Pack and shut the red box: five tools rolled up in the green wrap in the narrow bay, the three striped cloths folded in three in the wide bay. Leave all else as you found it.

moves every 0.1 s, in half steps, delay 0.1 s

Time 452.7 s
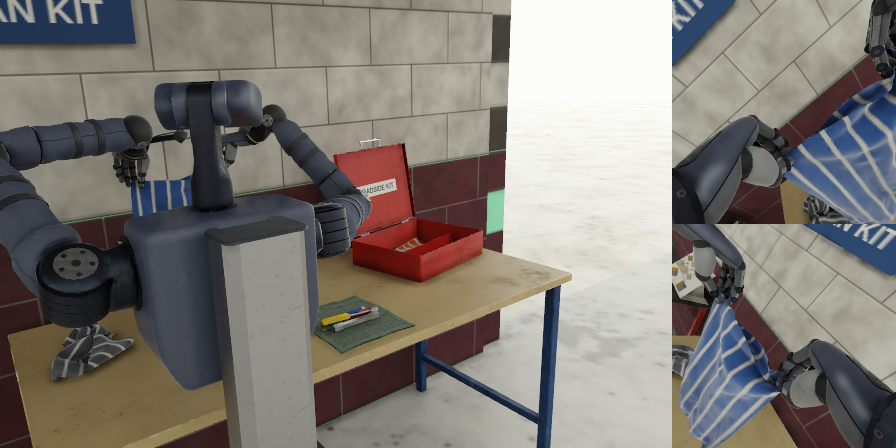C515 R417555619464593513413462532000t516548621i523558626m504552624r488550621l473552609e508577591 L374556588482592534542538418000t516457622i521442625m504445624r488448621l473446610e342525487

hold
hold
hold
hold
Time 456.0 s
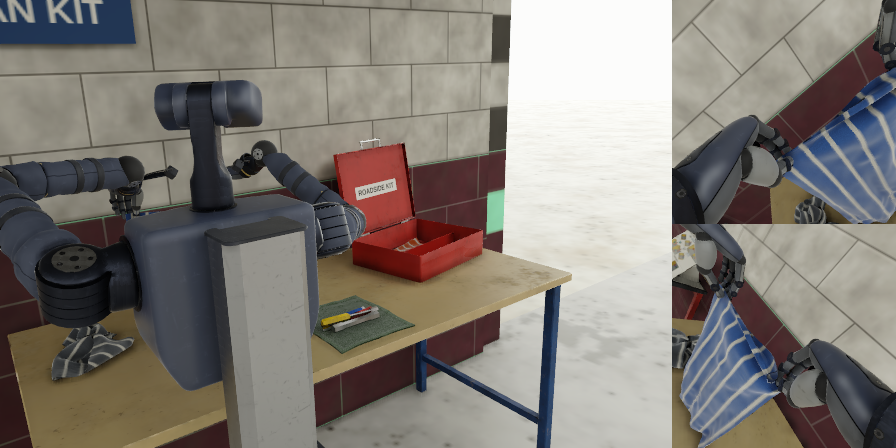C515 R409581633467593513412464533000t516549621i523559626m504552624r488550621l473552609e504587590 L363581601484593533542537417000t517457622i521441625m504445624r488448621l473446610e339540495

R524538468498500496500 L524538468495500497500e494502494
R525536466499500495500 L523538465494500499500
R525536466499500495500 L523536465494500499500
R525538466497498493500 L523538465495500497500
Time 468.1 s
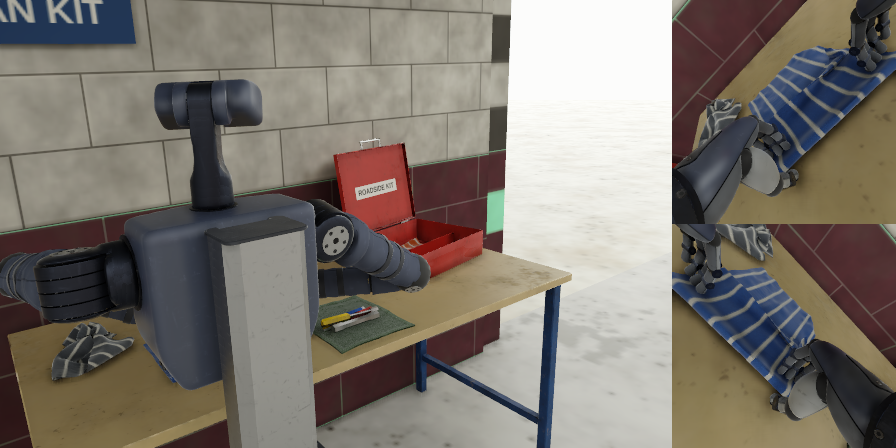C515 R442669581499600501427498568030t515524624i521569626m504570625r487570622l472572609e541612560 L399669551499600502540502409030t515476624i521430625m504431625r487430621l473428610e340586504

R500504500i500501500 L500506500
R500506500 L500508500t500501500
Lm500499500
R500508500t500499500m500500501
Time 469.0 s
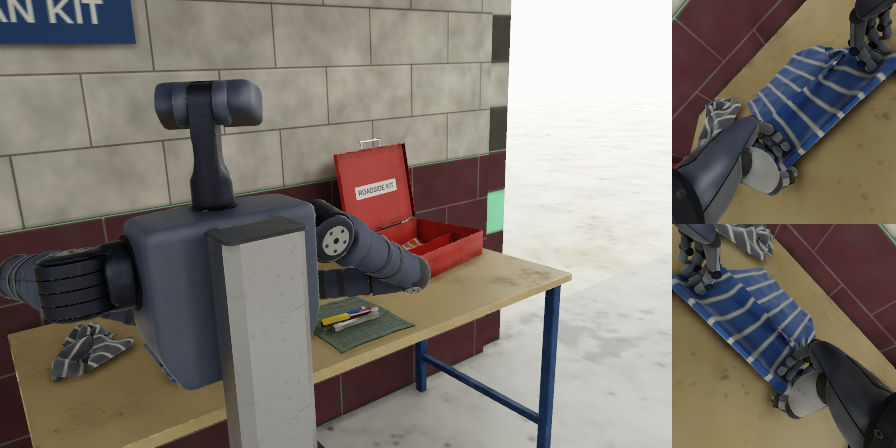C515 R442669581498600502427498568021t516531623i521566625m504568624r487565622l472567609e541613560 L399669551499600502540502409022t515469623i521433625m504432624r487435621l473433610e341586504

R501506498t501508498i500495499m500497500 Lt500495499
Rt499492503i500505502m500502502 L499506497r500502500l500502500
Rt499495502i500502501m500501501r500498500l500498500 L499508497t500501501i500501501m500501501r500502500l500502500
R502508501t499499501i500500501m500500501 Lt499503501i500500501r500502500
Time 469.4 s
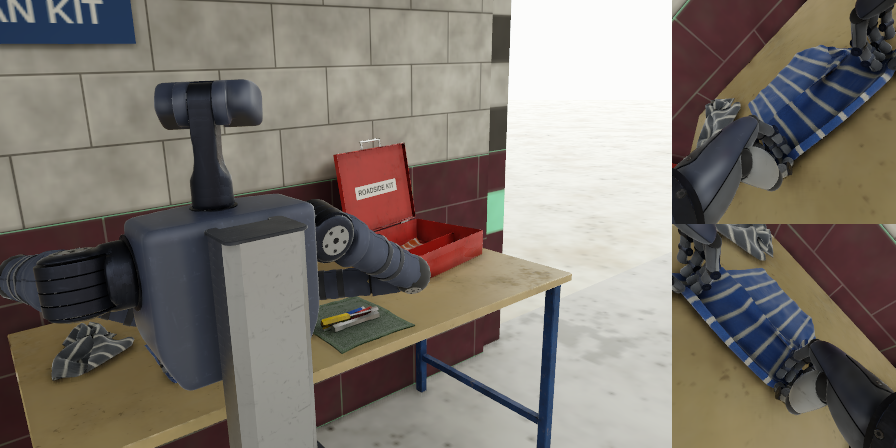C515 R442669580498600502427498568009t516539622i521561624m504565624r487563622l472565609e541613559 L399670551499600503540503409006t516459620i521439623m504436623r487437621l472435610e341587504

Rt499492501i500504501m500501501r500504500l500504500 L499510497t499504502i500499501l500502500
Rt499494501i500502501m500499501r500502500l500502500 L499510497498500499500t499501501i500501501m500502501r500502500
Rt499493501i500503501 Li500501500
Rt500498501m500502501r500496500l500495500 Lt501492498i500504499m500504500r500502500l500502500
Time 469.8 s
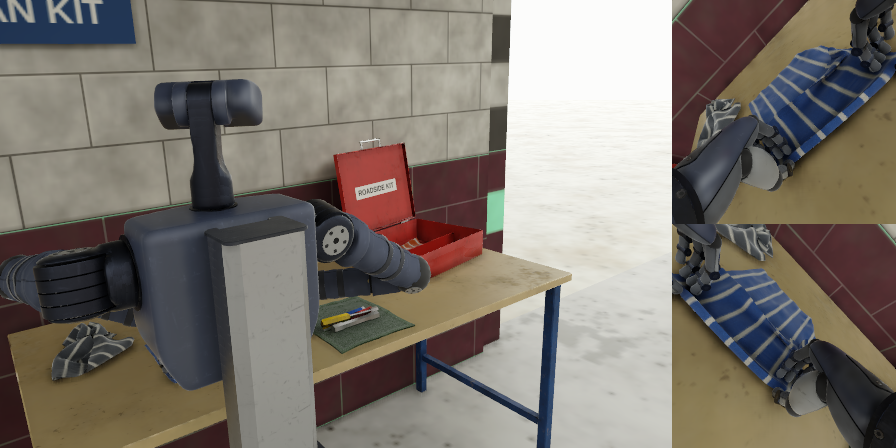C515 R441669580498600502427497568016t515532623i521562625m504564624r487565622l472567610e541613559 L399670551499600503540503409009t516462622i521439624m504437624r487439621l472437610e340587503

Rt501505499i500499500m500501500r500496500 Lt501491497i500505498r500502500
R503508499t501512497i500495499m500499500 Lt500494498i500504499
Rt502519494i500492498m500496499 Lt499499500i500502500r500502500l500502500
Rt501512496r500499500 Lt499501501
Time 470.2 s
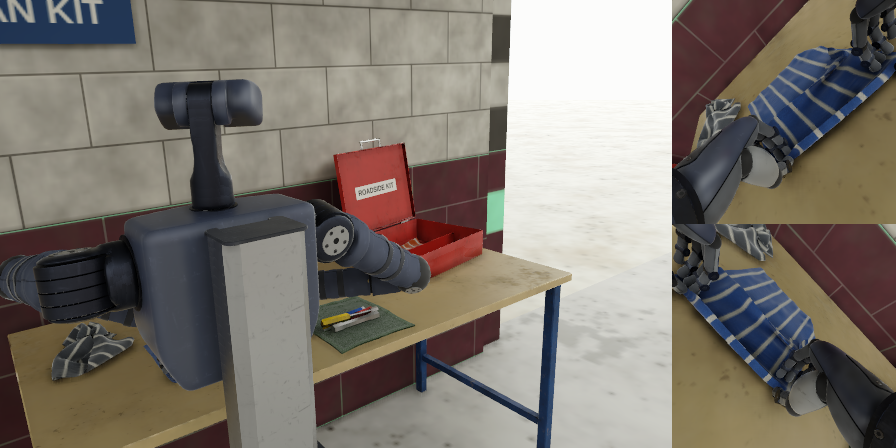C515 R442669580498600502427497568011t516537623i521561625m504564624r487561622l472562610e541613560 L399670551499600503540503409001t517457621i521441623m504440623r487442621l472439610e340587503

Rt500506498r500498500l500499500 Lt499502501i500500501
R502508501t500509496i499494498m500496499l500498500 Lt499497499i500503499m500501500
Rr500498500 Lm500502500r500501500l500501500
Rt502517493i499490497m500494499 Lt501490496i500506498m500503499
Rt502519491i500489496 Lt501485493i499509497m500504499
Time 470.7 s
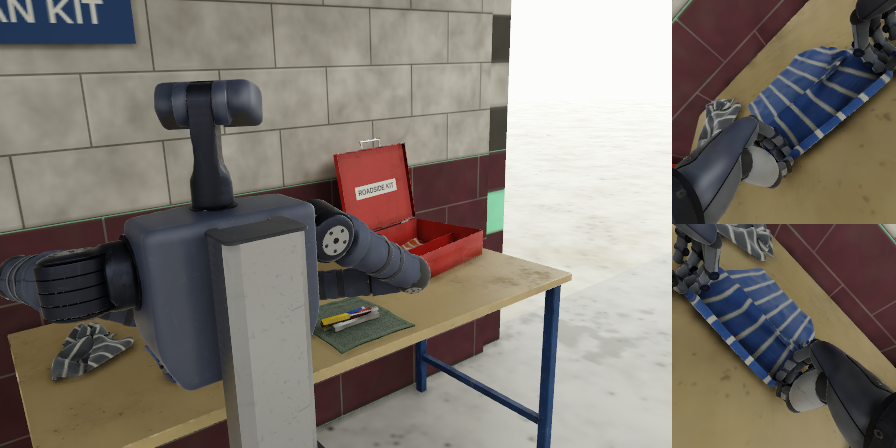C515 R441669580498600501427498568001t516543621i520558624m504561624r487558622l472560609e541613559 L399670551499600503540503409000t517457621i521442624m504442623r487443621l472441610e340587503

Rt502519491i500488496m500494499r500499500l501499500 Lt502482492i499511497m500505499
Rt502520490i500487495m500494498r500498500l500498500 Lt502482491i499512496
Li500513496m501505499r500501500l500501500
Rt502521490m501494498r500498500l500498500 Lt502481490i500514495m501505498r500502500l500502500
Ri499486495
Lt502480490i499514495m500505498
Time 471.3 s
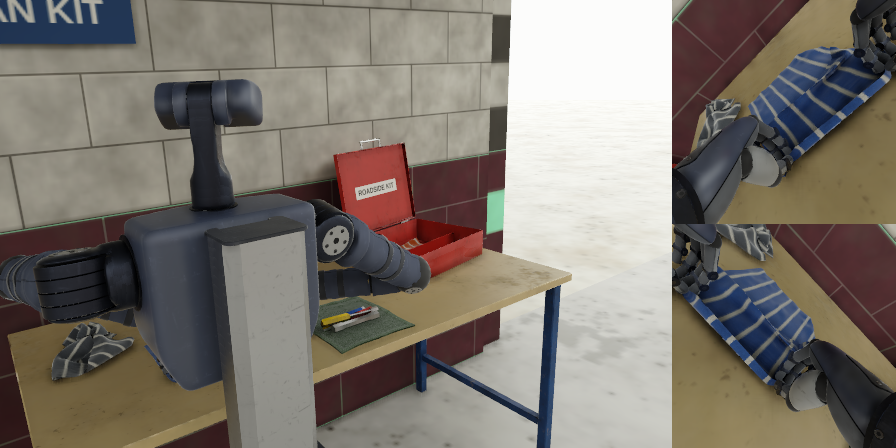C515 R442669580498600502427497568000t517544621i522558624m504558624r487556622l472558610e541613559 L399670551499600503540503409000t517455621i521442624m504445624r487445621l472443610e340587503

Rm500495498r500499500l500499500 Lr500501500l501501500
Rt501522489i498485494
Rm500495498l500499500 Li499515495r500501500
Rr500499500 Lt502479490
Ll500501500
Li498515494m500504498r500501500
Li498516494
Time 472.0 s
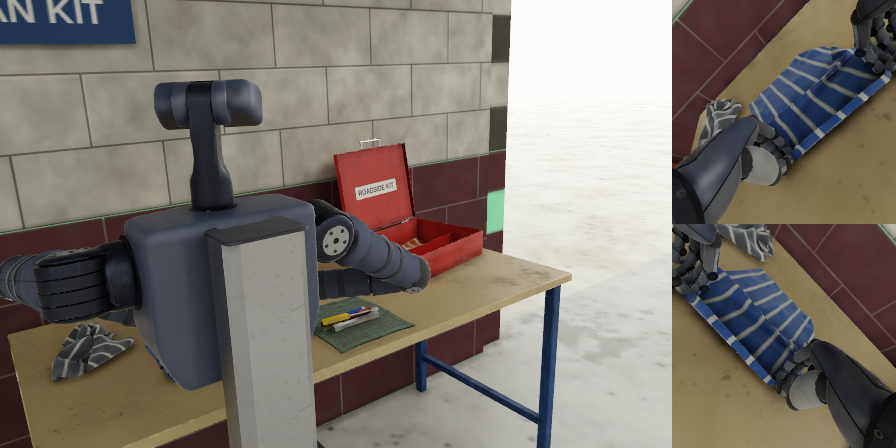C515 R441669580498600501427497568000t517544622i521558625m504557624r487554622l472556609e541613559 L399669551499600503540503409000t517455622i522442625m504446623r487447621l473445610e340587503

R500502504 L500504500m501505498
R499486506 L496488502496500500500t502479489
R494468510498500496500m500495498 L494470506494500499500l500501500
R491450511499500495500 L492450509t502478489m500505498
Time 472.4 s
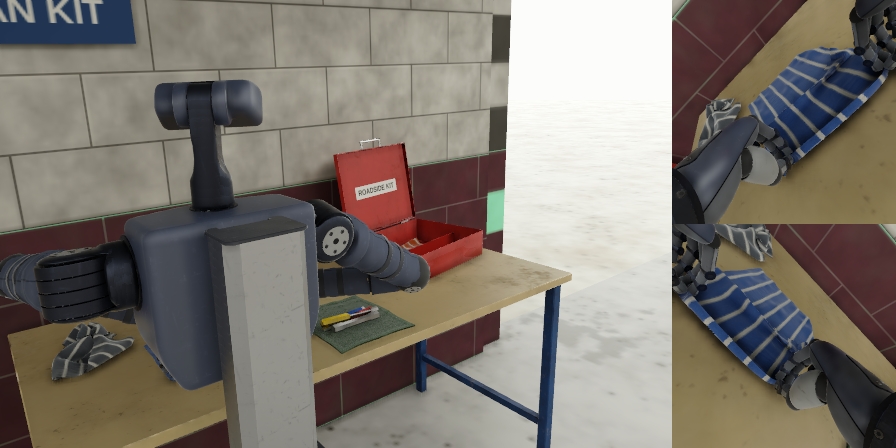C515 R441667581499600501427499568000t517544622i520558625m504556623r487554622l472556609e541613560 L399668551499600501540501409000t517455622i521442625m505447623r487448621l473445610e340586503

R489442514 L491442511496500500500e491454499
R485444517i500484494m500495498l500499500 L488442516r500501500e493450500
R485446521498500499500 L488446521i499517494e490454497
R484448523i499484494 L484448523
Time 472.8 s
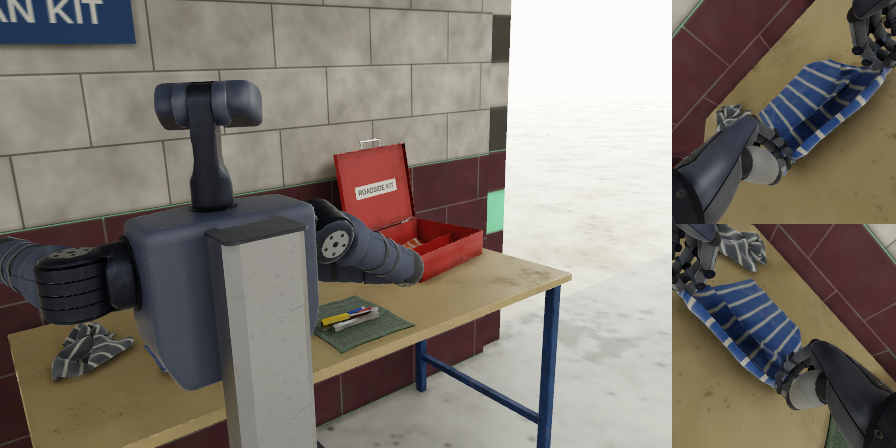C515 R439655584501600500427501568000t517544622i522558625m504556623r487554622l472555610e538611565 L397655554500600499540499409000t517455622i521442625m504447624r487448621l473446610e338577503

R481448524r500499500 L483446525t502477488i499517493l500501500
R481446524t503516492i498486494m501496499 L481448524i499517493m500506498r500501500
R482446522 L481448524
R482448522l500499500 L482448522e493462489
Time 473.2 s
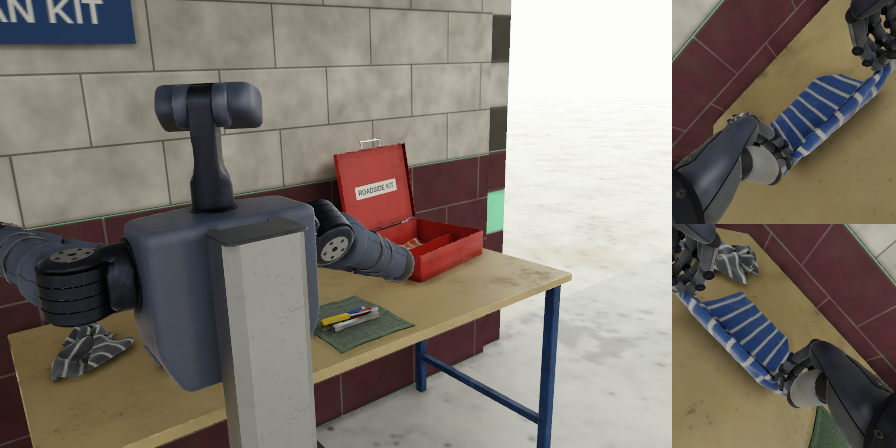C515 R435644590501600500427501568000t516551619i522556625m504555623r487553622l472555609e533610570 L393644559500600499540499409000t517455622i521442625m504448624r487449621l473447610e336569501

R482448519502500501500i498485494m500495498r500499500e474488520 L482448519i499518493e494460490
R481446517502500504500t503516491 L482446519504500500500e492462486
R479446516504500505500 L479444516506500501500t502476488l500501500
R478448513t503517491i497485494m501495498r500499500l500499500 L479446511505500503500
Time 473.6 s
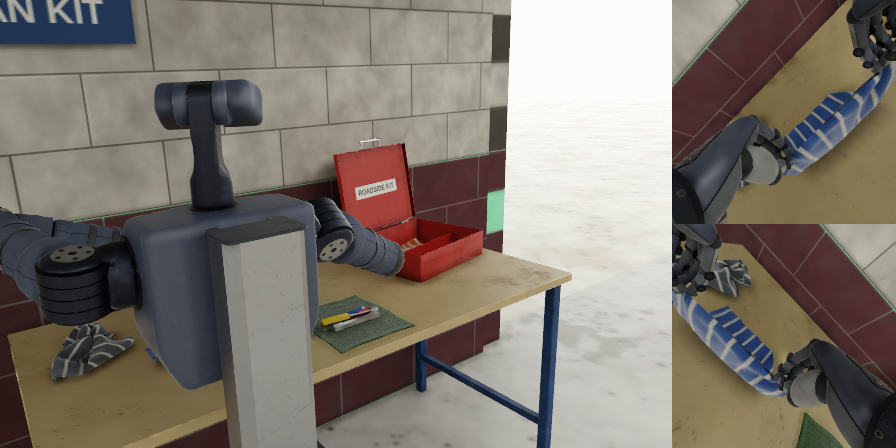C515 R431632594500600501427499568000t516551620i523555625m504554624r487552622l472554609e527607574 L389632564500600501540501409000t517455622i521442626m503448624r487449621l473447610e334560498

R479446511504500505500 L478444513505500503500r500501500
R480444514 L478446513503500502500
R480444514504500505500i498484493m500494497 L480446514503500502500
R478446513 L481446512505500503500
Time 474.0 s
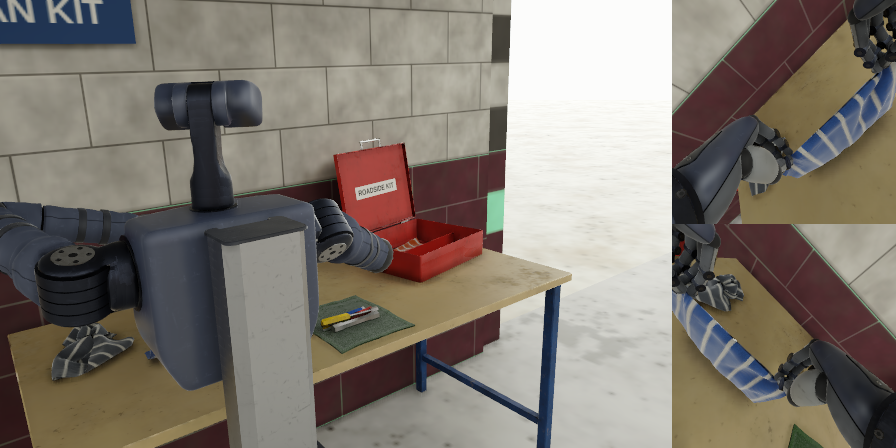C515 R426620597497600503427495568000t516551620i522556625m505554624r487551622l472553609e521606578 L384620567498600504540504409000t517455622i521442626m503448624r487450621l472448610e333554494

R479446508505500503500 L479446511506500501500e495470481
R477446507504500505500 L476446509506500501500e494468478
R476448502504500505500 L476446502505500503500
R474448494506500506500 L474448494507500504500
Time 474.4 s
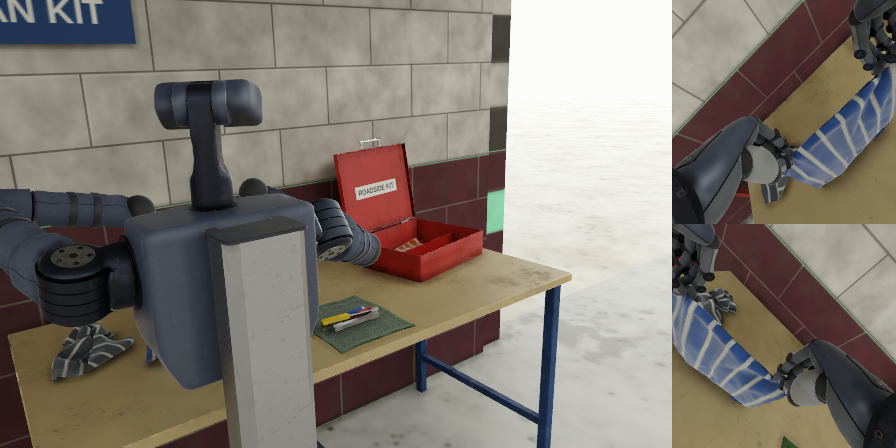C515 R421608599494600506427491568000t516552620i524555625m504554624r487551622l472553609e513603583 L379608569496600508540509409000t517455622i521442626m503448624r488450621l472448610e331548490

R473450486506500506500 L473450486507500504500m501505497
R471450483506500506500 L471450483508500502500
R471450483506500506500 L472450481508500502500
R472450481506500506500 L471450483507500504500
